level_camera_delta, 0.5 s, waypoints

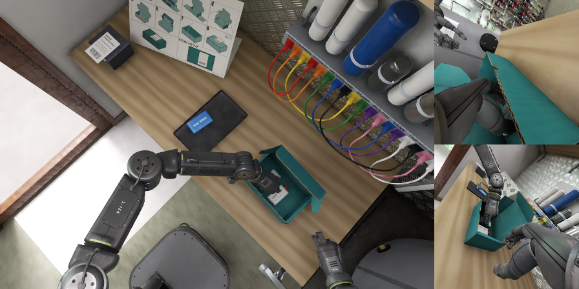R 304 904 -109, 7 96 27, -21 -25 95, 38, tips 13 14 104, 20 65 106, 5 65 105, -8 33 56, -18 33 50. L 190 1036 96, 31 91 27, -66 0 75, 37, tips 13 -14 104, 20 -63 105, 5 -63 105, -8 -36 47, -18 -35 42. Base. Camera 1059, 0 98 22, 100 0 0

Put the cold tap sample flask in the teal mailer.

R500500500500500500501t500500500i500500500r500500500l500500500 L500500500500500500508t500505500i500496500m500496500r500501500l501501501
